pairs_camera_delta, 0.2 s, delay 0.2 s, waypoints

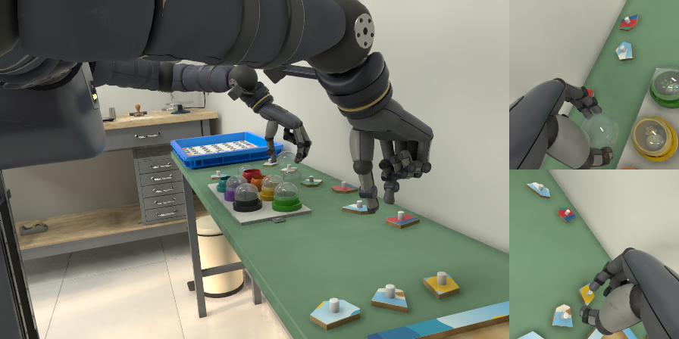R 160 35 527, 8 97 22, 74 -20 65, 12, tips 15 28 124, 15 66 125, 7 44 74, -10 41 66, -21 39 60. L 80 -30 1024, 8 97 22, -93 0 36, 46, tips 15 -13 125, 24 -73 126, 7 -75 125, -10 -43 56, -22 -42 51. Base. Camera 301, -8 -97 -22

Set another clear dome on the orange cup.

R: position x=+0 y=+0 z=+1 rotation rx=-0.2 ry=+0.0 rz=-0.1 grip=+1 thumb thumb_x=+0 thumb_y=+0 thumb_z=+0 index index_x=+0 index_y=+0 index_z=+0 middle middle_x=+0 middle_y=+0 middle_z=+0 ring ring_x=+0 ring_y=+0 ring_z=+0 little little_x=-1 little_y=+1 little_z=-1 | L: position x=-59 y=+18 z=+45 rotation rx=+0.0 ry=+0.0 rz=+0.4 grip=-14 thumb thumb_x=+1 thumb_y=-12 thumb_z=-1 index index_x=-1 index_y=+7 index_z=-1 middle middle_x=+0 middle_y=+6 middle_z=-1 ring ring_x=+0 ring_y=+0 ring_z=+0 little little_x=+1 little_y=+1 little_z=+0 | base forward=+0 left=+0 turn_left=+0.0
